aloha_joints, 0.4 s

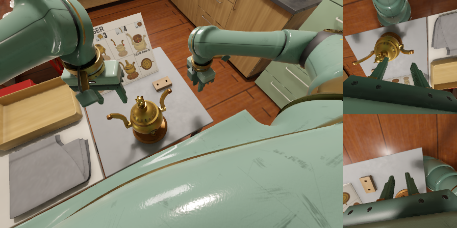R joints 54 60 -67 121 102 -114 4, 366 -290 188, 0 -9 -100, -100 -2 0, 28. L joints 83 18 -77 113 129 -128 -65, 360 27 320, 1 0 -100, 41 91 0, 58. Torso joints 419. Base. Camera 96 -28 655, 39 -20 -90, -45 -89 0
[1.449, 0.312, -1.352, 1.969, 2.256, -2.233, -1.141, 0.52, 0.934, 1.048, -1.171, 2.113, 1.783, -1.993, 0.064, 0.25, 0.419, 0.000, 0.000, 0.000]

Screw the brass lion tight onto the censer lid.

[1.450, 0.480, -1.352, 2.070, 2.267, -2.200, -1.092, 0.52, 0.935, 1.048, -1.171, 2.113, 1.783, -1.994, 0.064, 0.25, 0.419, 0.000, 0.000, 0.000]
